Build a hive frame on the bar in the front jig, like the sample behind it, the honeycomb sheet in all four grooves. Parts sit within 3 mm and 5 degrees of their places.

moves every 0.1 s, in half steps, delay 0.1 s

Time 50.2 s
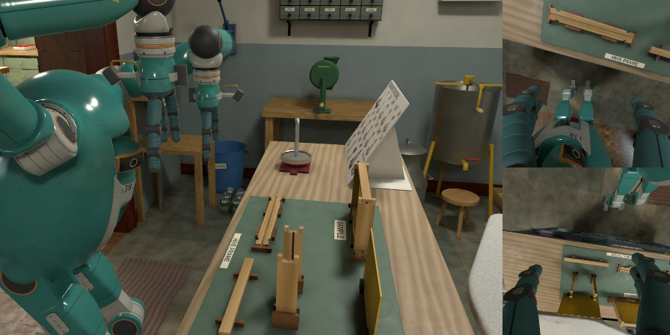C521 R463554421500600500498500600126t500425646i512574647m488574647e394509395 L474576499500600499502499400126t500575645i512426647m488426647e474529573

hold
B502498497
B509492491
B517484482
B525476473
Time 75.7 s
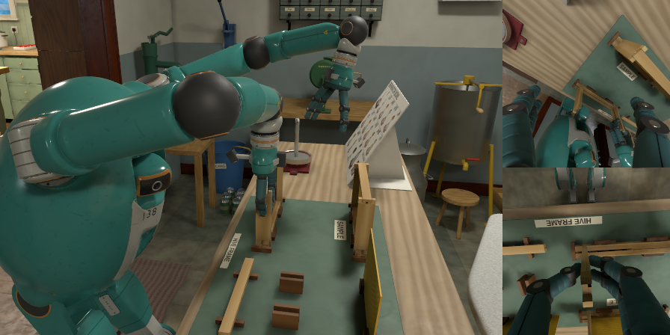C521 R506605470500600502518498598004t500488645i512510646m488510646e483532399 L549570531476596489542500409126t500575645i512426647m488426647e504533577

Rt500512495i500491496m500491496
Rt500504499i500497499m500497499
Rt500499500i500501500m500501500
Rt500498500i500502500m500502500
Rt500497500i500503500m500503500
Rt500496500i500504500m500504500
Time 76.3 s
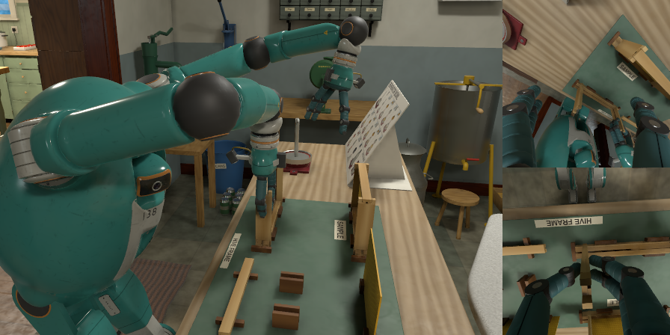C521 R506606470500600502518498598009t500486645i512512647m488512647e483532399 L549570531476596489542500409126t500575645i512426647m488426647e504533577

Rt500493500i500508500m500507500
Rt500495500
Rm500505500
hold
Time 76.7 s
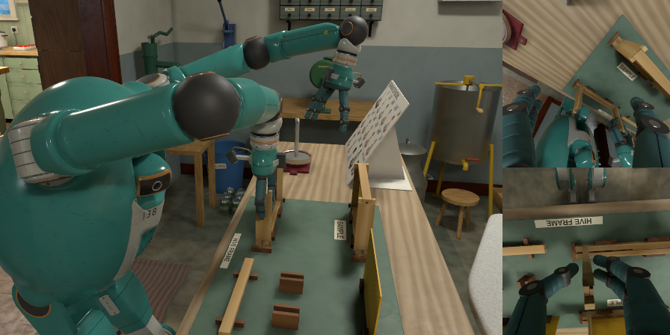C521 R506606470500600502518498598022t500480645i512519647m488518647e483532399 L549570531476596489542500409126t500575645i512426647m488426647e504533577

R500496500
R500480500
R500458500
R500434500e486462504
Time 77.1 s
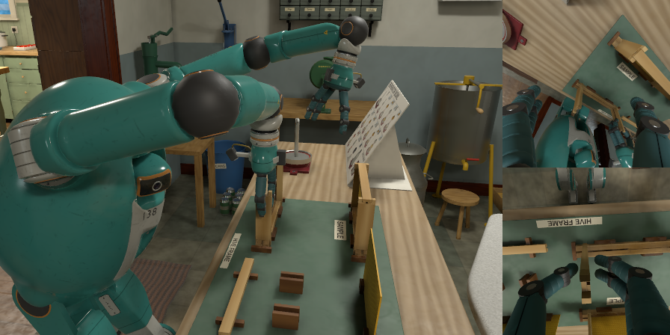C521 R506603470500600502518498598023t500480645i512520647m488520647e483531399 L549570531476596489542500409126t500575645i512426647m488426647e504533577

R503418498500502500500t500496500i500503500m500503500
R516418480500514500500
R531430459498530501500
R547458436499548503500
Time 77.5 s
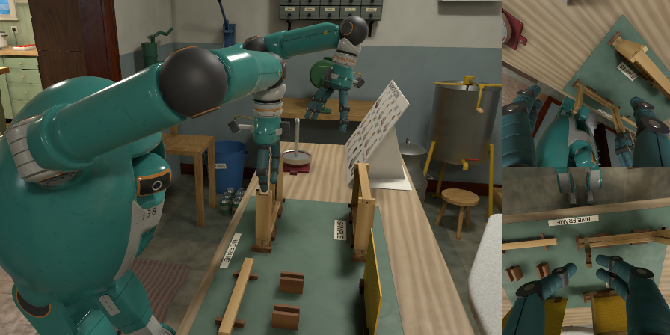C521 R508587467501600502525498597029t500476645i512522647m488522647e479523398 L549570531476596489542500409126t500575645i512426647m488426647e504533577

R558486420501560502500e480494465
R562502412500564500500
R565500413497566499500
R566500414498566501500
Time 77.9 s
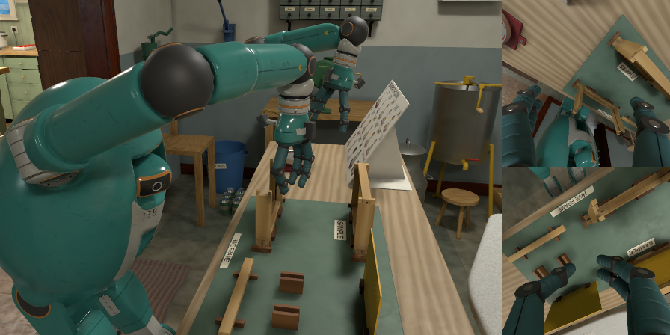C521 R521583450500600501564499577030t500476645i512523647m488523647e475522391 L549570531476596489542500409126t500575645i512426647m488426647e504533577

R565500416500564500500
R563502414498564501500
R563502414498564501500e501506497
R565502416498566501500e507506507
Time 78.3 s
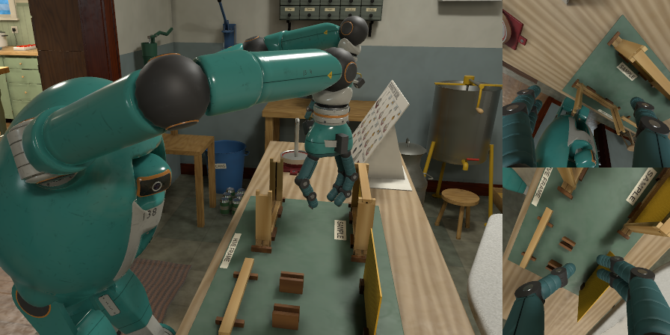C521 R535583432500600501593500538030t500476645i512523647m488523647e474524387 L549570531476596489542500409126t500575645i512426647m488426647e504533577

R564504418499564498500
R557524425499556498500
R548546434498548501500
R534548457498532501500
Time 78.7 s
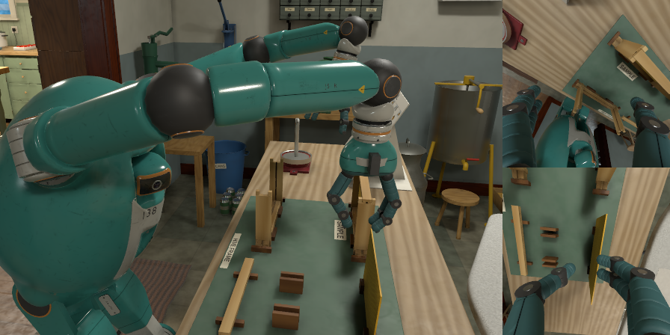C521 R547587415500600501600500494030t500476645i512523647m488523647e477528389 L549570531476596489542500409126t500575645i512426647m488426647e504532577

R518542476499518498500
R506524491
R501508497
hold
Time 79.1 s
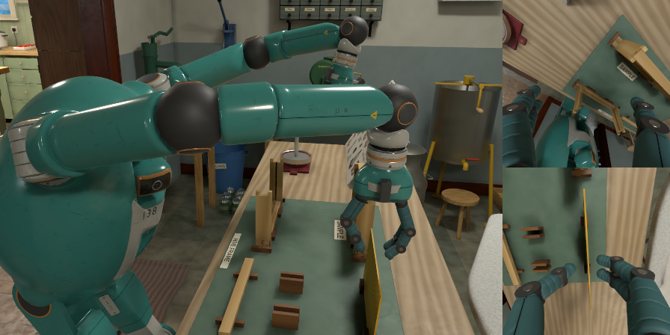C521 R551594410500600500598500482030t500476645i512523647m488523647e479533389 L549570531476596489542500409126t500575645i512426647m488426647e504532577

R500500500500500500500
R502502499t500504500i500496500m500496500
R501520494i500495500m500495500
R499542491t500504500i500495500m500495500
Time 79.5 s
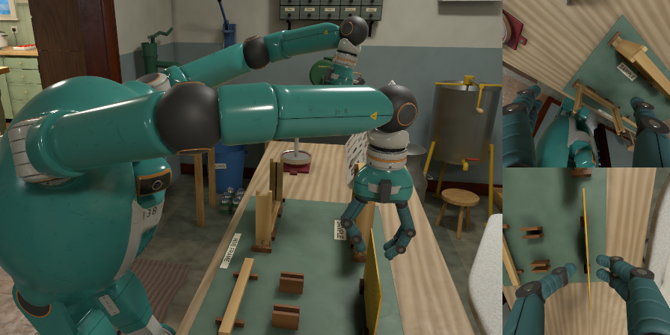C521 R551594410500600500598500482027t500477645i512521647m488521647e479533389 L549570531476596489542500409126t500575645i512426647m488426647e504532577

R499560491t500501500i500499500m500499500e501520490
R501568497t500505499i500496499m500496499e504522495
R501560502t500501500i500498500m500498500
R501544502t500506498i500495498m500495498
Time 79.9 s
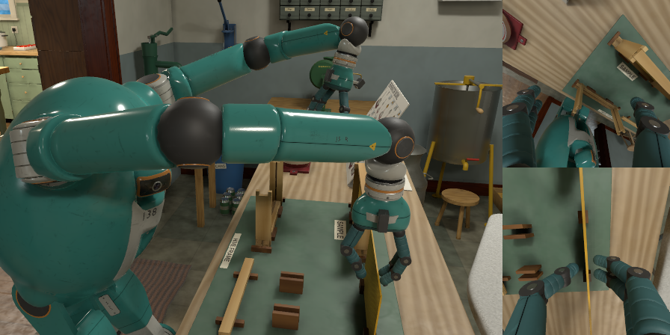C521 R551607409500600500598500482019t500481645i512517646m488517646e480538388 L549570531476596489542500409126t500575645i512426647m488426647e504533577

R498528501t500501500i500499500m500499500
Rt500500501i500501501m500501501
R500500500i500502501m500502501
Rt500502501i500497501m500497501
Rt500505500i500495500m500495500
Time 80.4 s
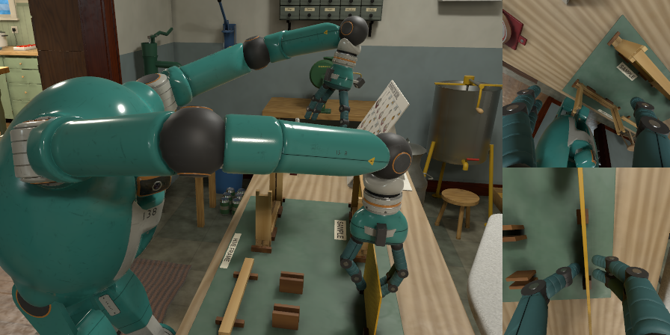C521 R551612409500600500598500482017t500483645i512516647m488516647e480541387 L549570531476596489542500409126t500575645i512426647m488426647e504533577

Rt500505500i500495500m500495500
Rt500505500i500494500m500494500
Rt500505500i500495500m500495500
Rt500505500i500494500m500494500
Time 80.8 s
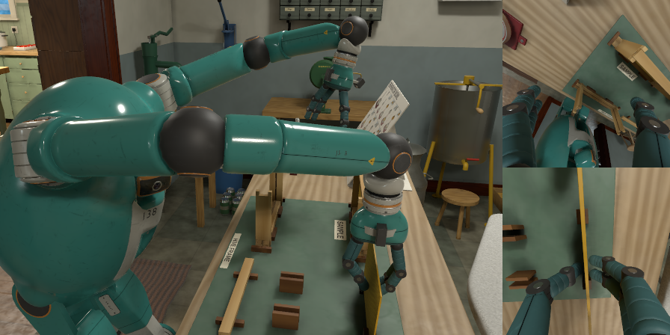C521 R551612409500600500598500482006t500488646i512511647m488511647e480541387 L549570531476596489542500409126t500575645i512426647m488426647e504533577

Rt500505500i500495500m500494500
Rt500502499i500498499m500498499
Rt500507496i500495497m500495497
Rt500512493i500491495m500491495
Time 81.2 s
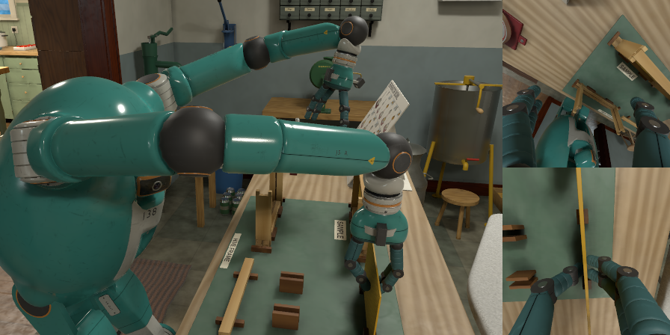C521 R551612409500600500598500482000t500491646i512507647m488507648e480541387 L549570531476596489542500409126t500575645i512426647m488426647e504533577

hold
R500498500t500512494i500490496m500490496
R500484500
R500466500
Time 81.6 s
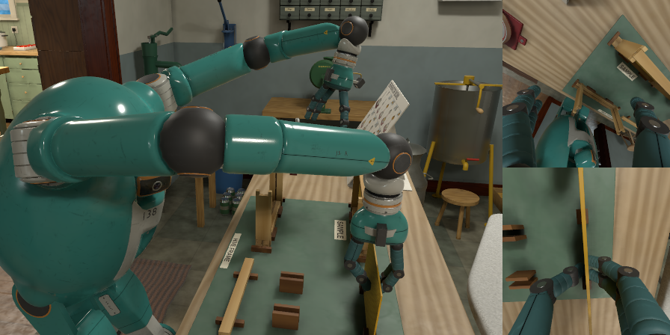C521 R551612409500600500598500482000t500492645i512507646m488507646e480541387 L549570531476596489542500409126t500575645i512426647m488426647e504533577

R500448500i500491496
R498434501
R490418507e488456503
R480406513500498500500e481448500
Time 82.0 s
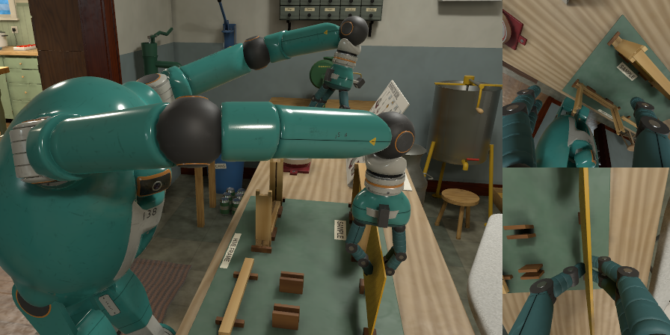C521 R551602409500600500598500482000t500492645i512507646m488507647e479537388 L549570531476596489542500409126t500575645i512426647m488426647e504533577

R465404523e471446492
R454408532501500497500e463446483
R447420544e465450487
R446426556502500499500e471456495
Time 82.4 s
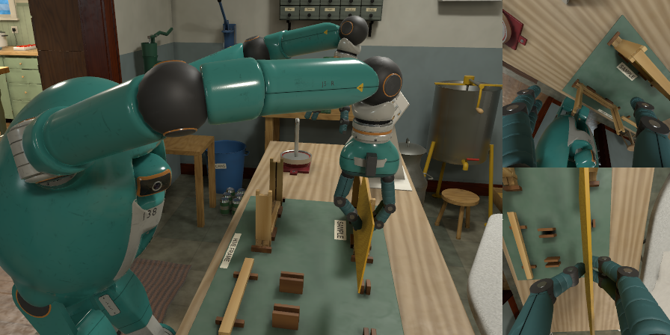C521 R544582414502600500598499482000t500492645i512507646m488507647e474525386 L549570531476596489542500409126t500575645i512426647m488426647e504533577

R450438573503500498500e478456507
R454464584
R461474594502500499500
R464484602502500499500
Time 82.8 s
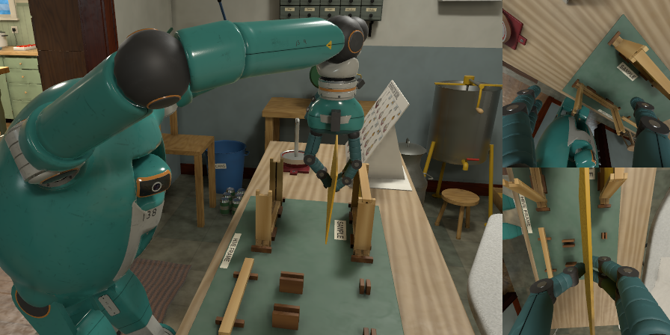C521 R533570428503600502598497482000t500492645i512507646m488507647e469517387 L549570531476596489542500409126t500575645i512426647m488426647e504533577

R465492604502500499500
R466494603e511480543
R466494603502500499500e509474551
R466492603502500496500
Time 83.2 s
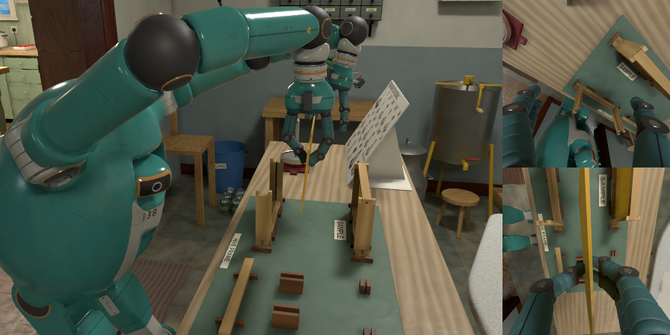C521 R526567450504600502598496482000t500492645i512507646m488507647e471512395 L549570531476596489542500409126t500575645i512426647m488426647e504533577

R466496603
R466492603
R466492603502500499500
R465494601e508486571
